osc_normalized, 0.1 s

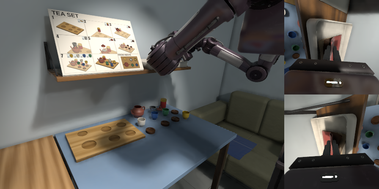R 631 -191 403, 77 0 -64, -64 0 -77, 7. L 631 5 403, 77 0 -64, 64 0 77, 9. Base. Camera -100 686 502, 74 -60 -31, -62 -79 5

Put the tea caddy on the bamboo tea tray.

[0.003, -0.002, 0.001, 0.000, 0.000, 0.000, 0.77, 0.000, 0.000, 0.000, 0.000, 0.000, 0.000, 0.77, 0.000, 0.000, 0.000]
